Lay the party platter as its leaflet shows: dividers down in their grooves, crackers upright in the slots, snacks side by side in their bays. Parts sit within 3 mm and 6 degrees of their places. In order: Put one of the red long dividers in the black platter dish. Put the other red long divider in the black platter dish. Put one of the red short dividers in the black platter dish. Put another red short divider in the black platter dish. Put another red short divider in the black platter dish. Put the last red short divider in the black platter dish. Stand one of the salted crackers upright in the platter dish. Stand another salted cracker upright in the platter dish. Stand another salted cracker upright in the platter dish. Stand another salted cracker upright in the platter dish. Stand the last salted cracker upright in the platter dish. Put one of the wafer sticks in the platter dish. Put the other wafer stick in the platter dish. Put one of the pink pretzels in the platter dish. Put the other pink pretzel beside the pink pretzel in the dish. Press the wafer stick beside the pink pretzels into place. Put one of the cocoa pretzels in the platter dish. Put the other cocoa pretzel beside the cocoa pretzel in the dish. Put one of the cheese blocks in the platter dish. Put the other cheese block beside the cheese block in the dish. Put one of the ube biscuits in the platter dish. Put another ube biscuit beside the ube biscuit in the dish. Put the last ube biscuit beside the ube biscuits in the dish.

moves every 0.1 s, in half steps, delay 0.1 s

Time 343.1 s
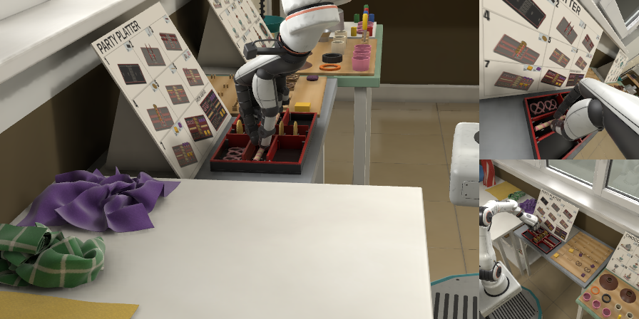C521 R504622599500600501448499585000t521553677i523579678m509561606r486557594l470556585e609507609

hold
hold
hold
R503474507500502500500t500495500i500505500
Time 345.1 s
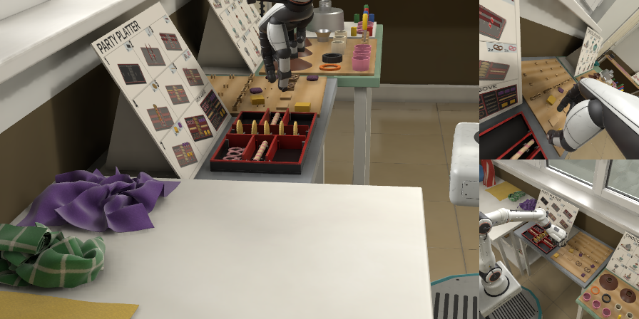C521 R517612674501600499474501597032t521529677i521604678m509562606r486557594l470556585e621503624

R518500609504512500500
R517500611503512502500
R517504606502512501500
R517514599503512499500
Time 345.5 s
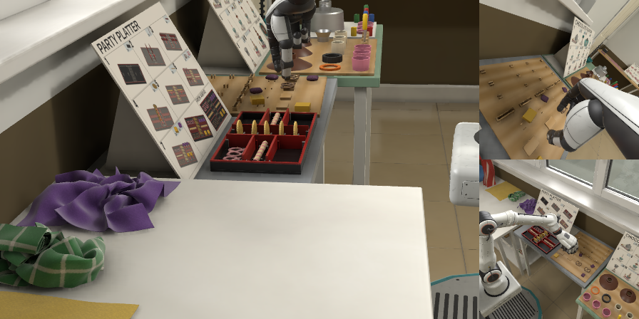C521 R521612697501600499483501599032t521529677i521604678m509562606r486557594l470556585e617504628

R516526586504510500500
R510536566504508500500
R507538545
R502526523
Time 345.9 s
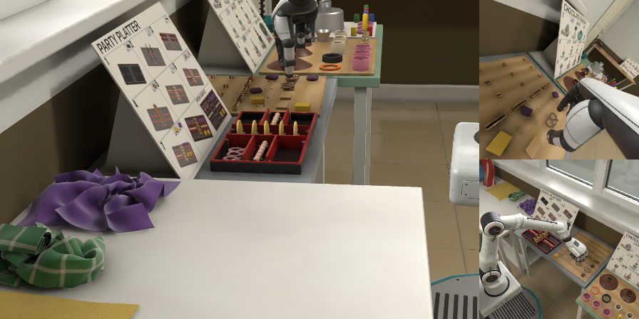C521 R524618716501600499490501599032t521529677i521604678m509562606r486557594l470556585e611507635

R501508506
hold
hold
hold
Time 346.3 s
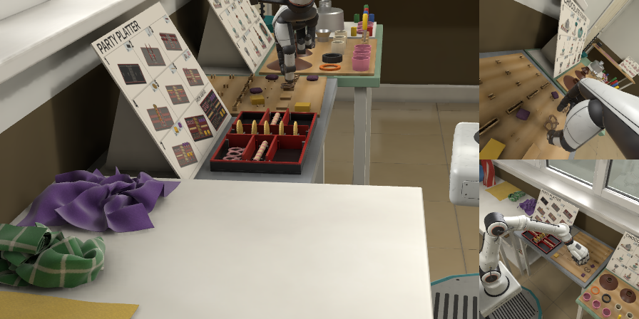C521 R524621719501600500491500600032t521529677i521604678m509562606r486557594l470556585e609508637

hold
hold
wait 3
R500514500500502500500
R498528499500504500500
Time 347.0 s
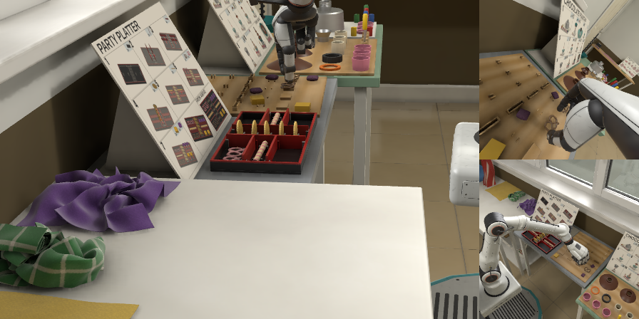C521 R524621719501600500491500600032t521529677i521604678m509562606r486557594l470556585e609508637

R499530497
R501522498
R503510499
hold
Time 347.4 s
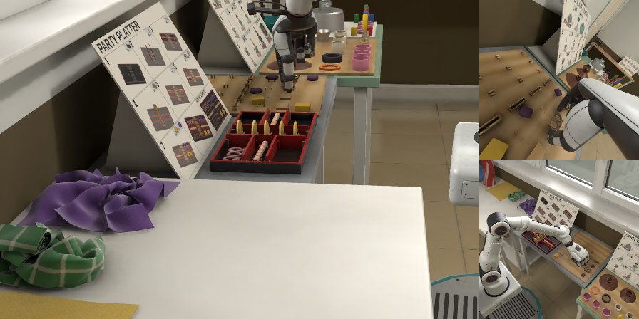C521 R524627719501600500492500600032t521529677i521604678m509562606r486557594l470556585e606509639

hold
Rt500505500i500496500
Rt500507500i500494500
hold
Rt500507500i500494500
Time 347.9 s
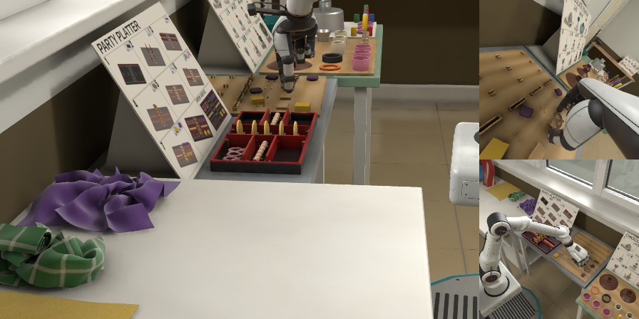C521 R524627719501600500492500600027t521533677i522600678m509561605r486557594l470556585e606509639

R502502501t500506500i500494500
Rt500503499i500497499
Rt500506498i500495498m500500497r500500497l500500498
Rm500499495r500500496l501500496
Rt500508499i500494499r500500496
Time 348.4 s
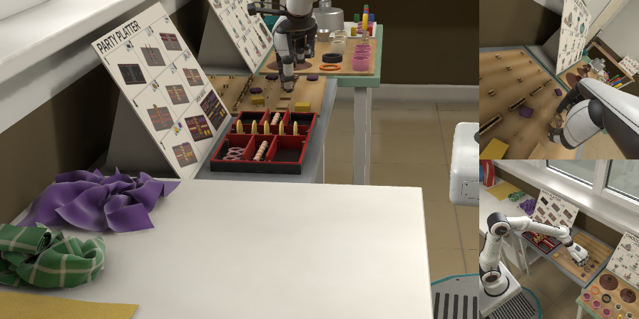C521 R524627719501600500492500600024t521534677i522597678m509561605r486557594l470556585e606509639

Rt501507499m500500495r500500496l501501496
R503500499m500500496r500500496l501501496
hold
R503498499m500501497r500501497l500501497
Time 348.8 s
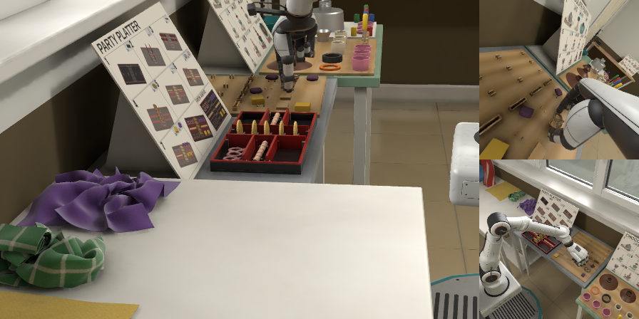C521 R524627719501600500492500600023t521535677i521597678m509561598r486557588l470556579e606509639

R502494501
R500486500
R500474496t500507499m500501498r499502498
R502452482
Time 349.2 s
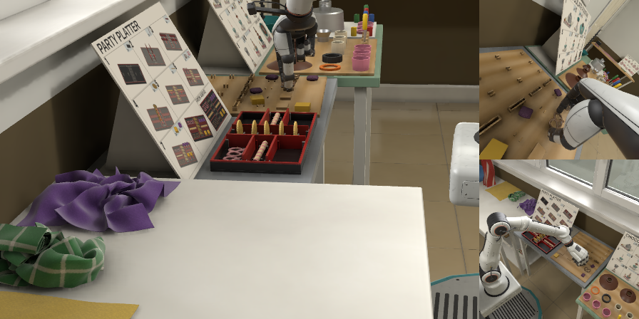C521 R524626719501600500492500600023t522535677i521597678m509562596r486558585l470557576e606509639

R502436463
R505446434
R507468404
R508486391498502499500
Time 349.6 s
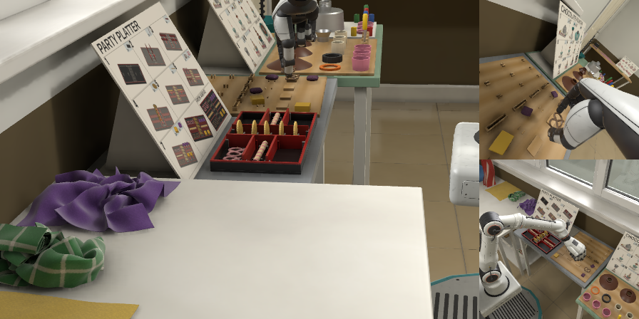C521 R524615711501600501492499600024t521535677i521597678m509563594r486559584l469558576e613506633

R508496388
R508500388
R508500388
R506500387496502500500
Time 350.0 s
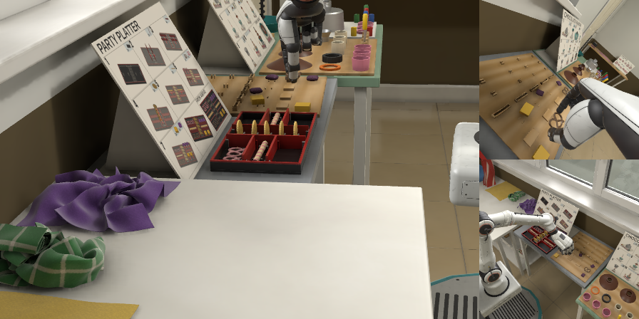C521 R525613687500600502493498600024t521535677i521597678m509563594r486559584l469558576e621503625

R505502389
R500502388
R498502389497500498500
R493500389497502498500
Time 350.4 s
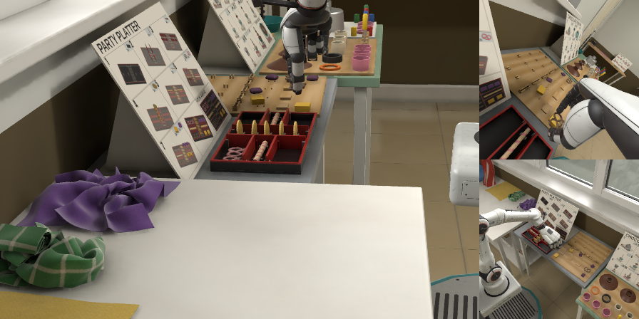C521 R526613663500600502495498600024t521535677i521597678m509563594r486559584l469558576e625503621

R490500389
R488500390
R485502390
R481500390496502500500
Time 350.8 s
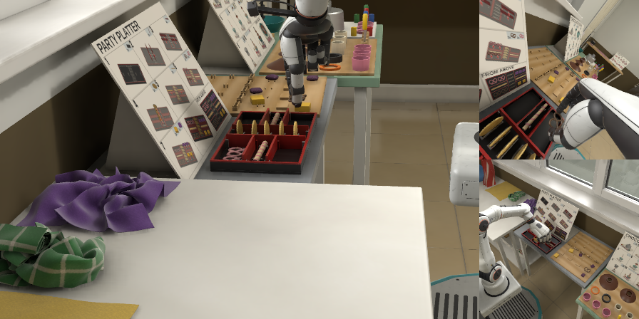C521 R524613639500600502496498600024t521535677i521597678m509563594r486559584l469558576e622503619

R481502390
R481502393
R483508397
R486524408
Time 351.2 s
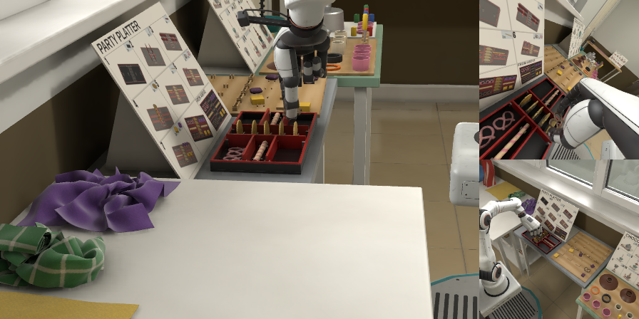C521 R519613615500600502497498600024t521535677i521597678m509563594r486559584l469558576e614505613

R489540421
R492546445496502500500
R497540467
R501524484497500501500
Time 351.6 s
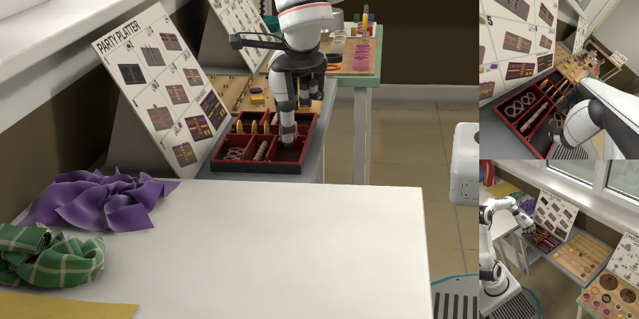C521 R517620598500600502498498600024t521535677i521597678m509563594r486559584l469558576e605509605

hold
R502500501
hold
hold
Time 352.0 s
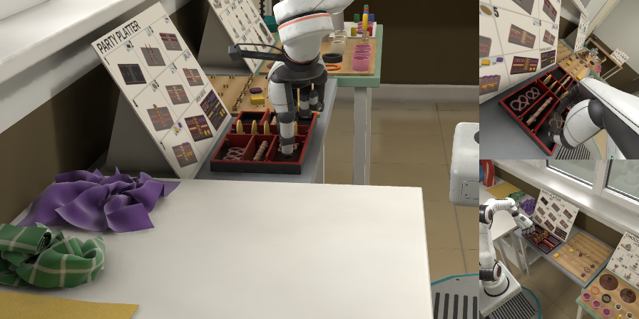C521 R516623596500600501498499600024t521535677i521597678m509563594r486559584l469558576e603510604

hold
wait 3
R501498503t499506499i501494499
hold
hold
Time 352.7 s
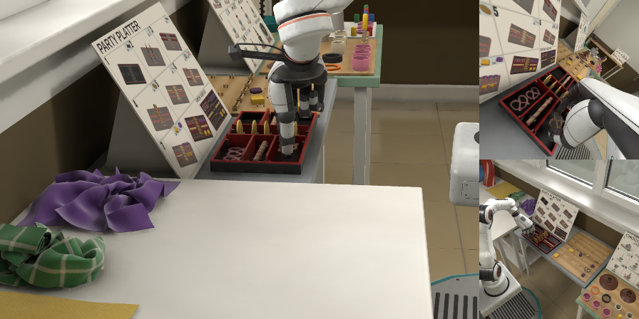C521 R516623596500600501498499600024t521535677i521597678m509563594r486559584l469558576e603510604

hold
R502506501499496502500
R502514501500494504500
R502516501
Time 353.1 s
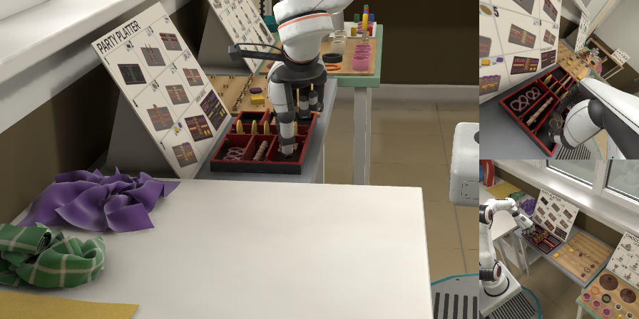C521 R516624596500600501497499600024t520535677i521597678m509563594r486559584l469558576e603510604

R502512501499498502500
R503508502
hold
hold
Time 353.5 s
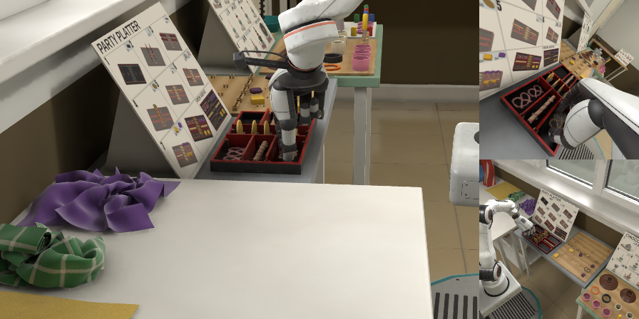C521 R517627597499600500494500600024t520535677i521597678m509563594r486559584l469558576e603510604

hold
R499498502
hold
R499498502
Rt502506499
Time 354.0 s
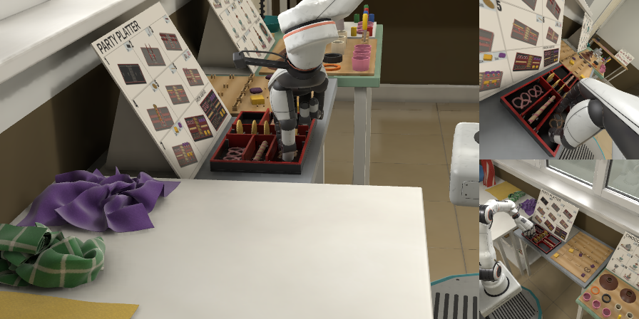C521 R516627597498600500494500600024t520535677i521597678m509563594r486559584l469558576e603510604

hold
hold
Rt500503499i500497499
Rt499500500i500501500
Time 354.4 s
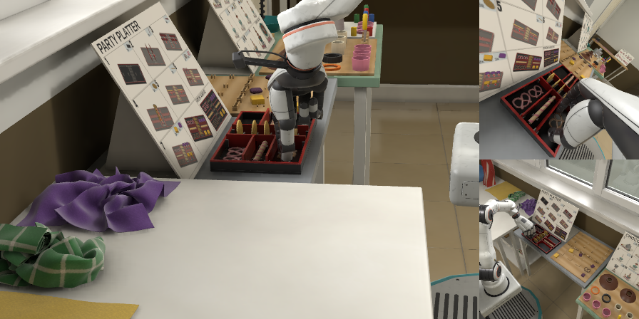C521 R516627597498600500494500600024t521535677i521597678m509563594r486559584l469558576e603510604

Rt499499500
Rt499498500i500502500
Rt500498500i500502500
Rt500497500i500503500
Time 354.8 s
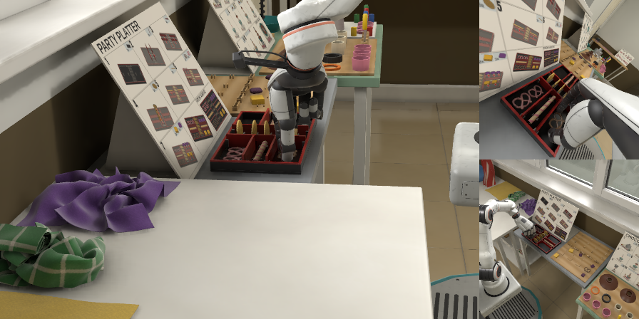C521 R516627597498600500494500600026t521533677i521599678m509563594r486559584l469558576e603510604

Ri500502500m500499504r500499503l500499502
Rm500499507r500498506l500498505
R502496501500504500500t501500500m500500508r500499507l501499506
R502492501501512498500m500500507r500499506l501499505
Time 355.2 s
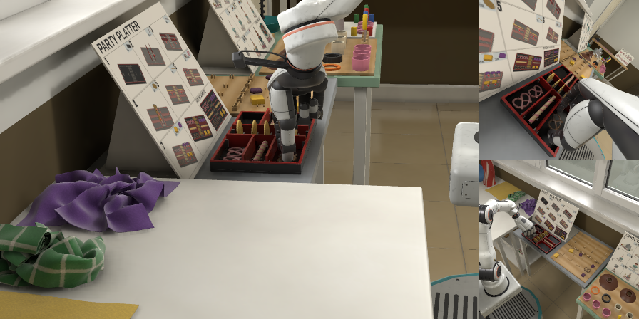C521 R516627597498600500494500600029t520531677i521602678m509562597r486558587l469556578e603510604

R502490501501520498500m500500503r500500503
R503492499501526498500m499500503r500500502l500500502
R504492500499528497500r500500502
R503492502498524499500
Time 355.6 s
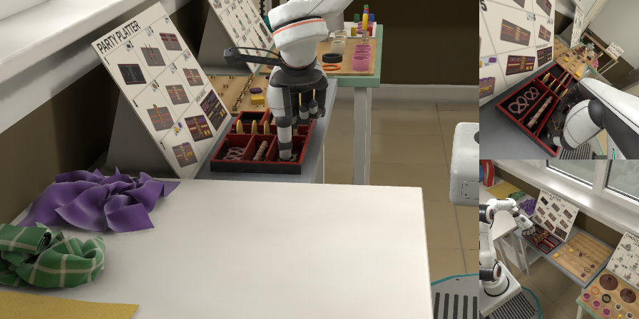C521 R516625596499600501508499600029t521531677i521602678m509562604r486557592l470555583e600511603

R502494501498518499500i500499500m500500501
R502498501501512498500
R502498501501508498500
R502496501500506500500
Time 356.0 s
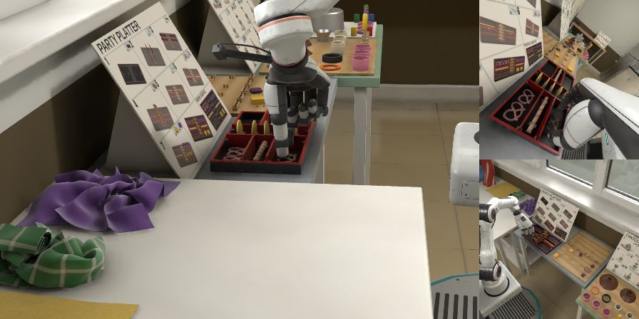C521 R517624596500600501523499597029t521531677i522602678m509561605r486557594l469556584e597513602

R502496501500504500500
hold
hold
hold
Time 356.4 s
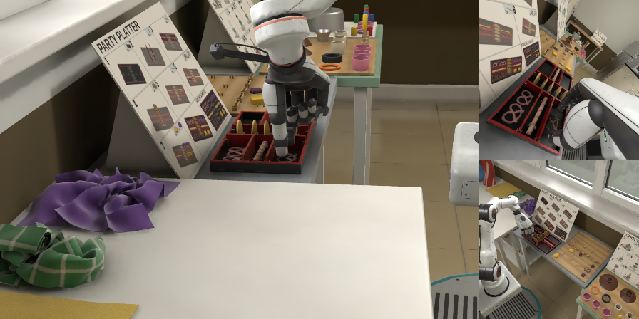C521 R517624596501600501526499597029t521531677i522602678m509561605r486557594l469556584e596513602

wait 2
Rt500506500i500495500
hold
Rt500506500i500494500
Rt500505500i500494500
Rt500505500i500494500
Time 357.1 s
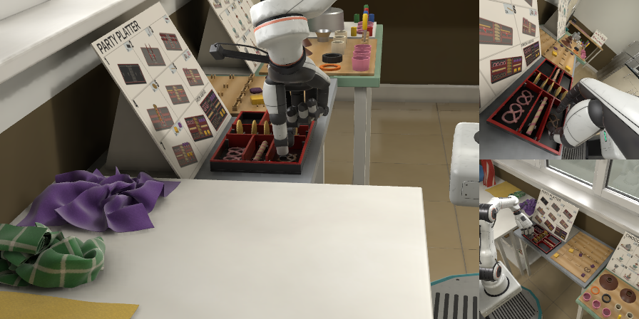C521 R517624596501600501526499597020t521537677i522597678m509561605r486557594l469556584e596513602

Rt500505500i500494500
Rt500505500i500494500
Rt500505500i500494500
Rt500505500i500494500
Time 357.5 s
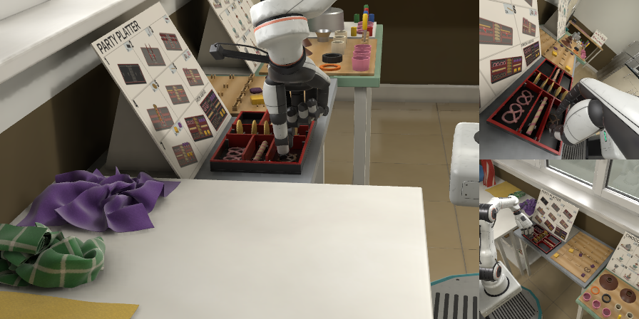C521 R517624596501600501526499597011t522543677i522590679m509561605r486557594l469556584e596513602

Rt499505500i500494500
Rt499505500i500494500
Rt500505500i501494500
Rt500501499i500498499
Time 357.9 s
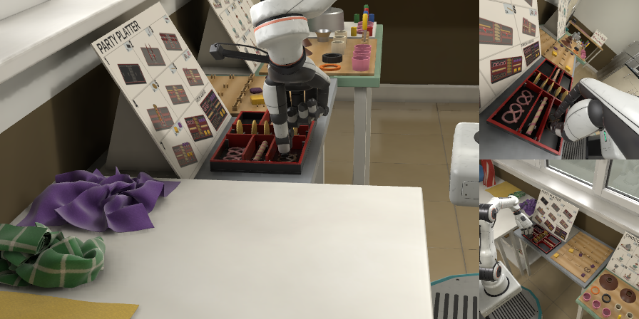C521 R517624596501600501526499597001t521550677i522582679m509562605r486557594l469556584e596513602

Rt501507498i501492498m500500499r500500498l501500499
R501506503t500502500i500499500m500501500r500500499l501500500
R502516504497496501500t501505499i501495499m500500499
R502518508t501511497i502489496m500500496r500501497l500500497
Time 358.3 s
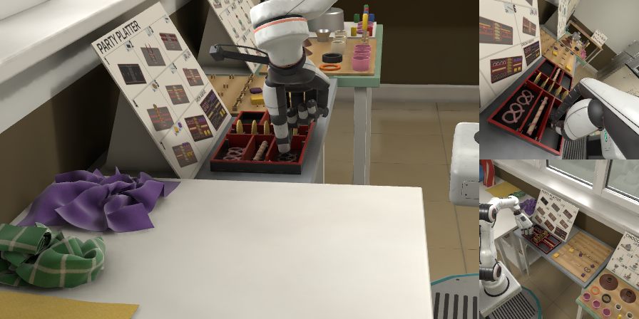C521 R517625597501600501525499597000t522554676i523577678m509562605r486557593l470556584e596514602

R503508514503496499500t500500501i500502500m500500501r500500501l500500501
R504500519
R506498520504498500500t499497501m500500503
R508500522506498499500i499503501
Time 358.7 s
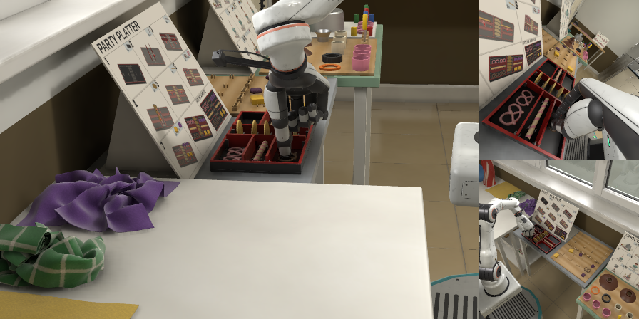C521 R517627600501600502523498597000t522555677i523578677m509562605r486557594l470556584e596513602

R507500519506498499500
R505496515t500499500
R502490508
R501484503
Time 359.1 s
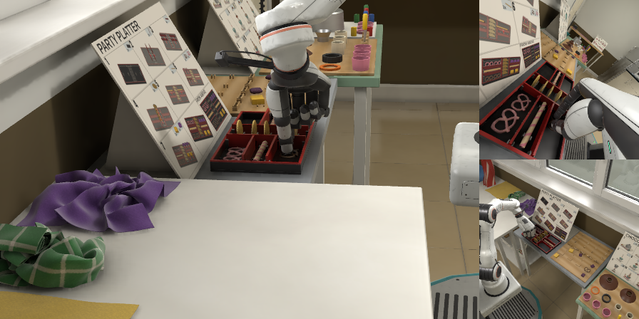C521 R518627603502600505522495598000t521554677i523579678m509562606r486557594l470556585e597513603

R502482501
R502484501
hold
hold
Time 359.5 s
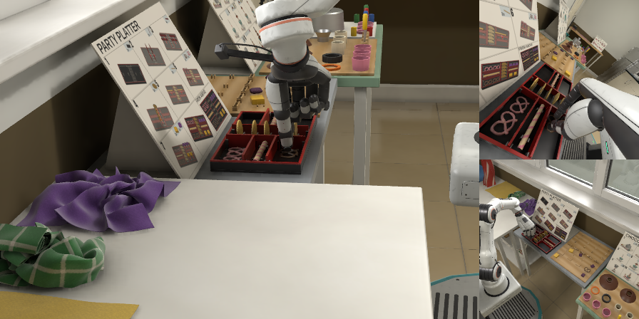C521 R518624603502600505522495597000t521554677i523579678m509562606r486557594l470556585e598512604

hold
hold
hold
R502476504t500494500i499506500
R502452511t500489500i499511500
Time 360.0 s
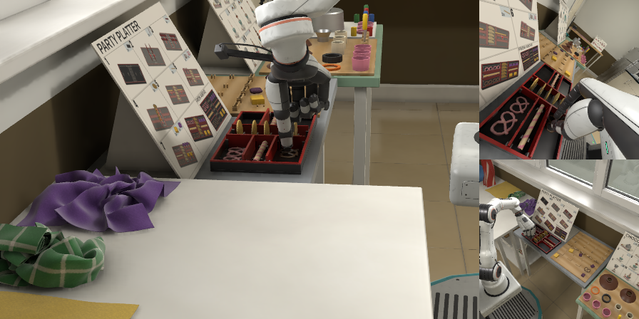C521 R518623603502600505522495597000t521554677i523580678m509562606r486557594l470556585e598512604

R504438538500498500500t500484500i499516500
R506442568500496500500t500482500i499518500
R506462590500494500500t500486500i499514500
R508484603500494500500
